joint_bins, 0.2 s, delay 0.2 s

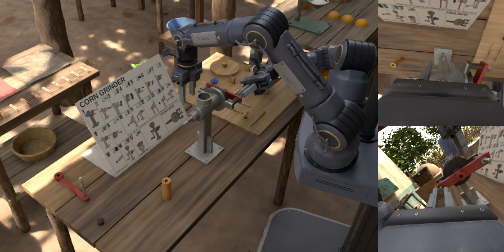R joints 73 100 71 122 134 -23 -44, 401 -16 1015, 25 97 0, 84 -21 -50, 14. L joints -18 47 -6 72 -16 67 7, 567 107 1045, 0 0 -100, -25 -97 0, 43. Torso joints 597. Base. Camera 93 1148 1856, 32 -70 -64, -91 -41 -1

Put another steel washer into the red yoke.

128 128 128 128 128 128 128 0 128 128 128 128 128 128 128 101 128 128 128 128
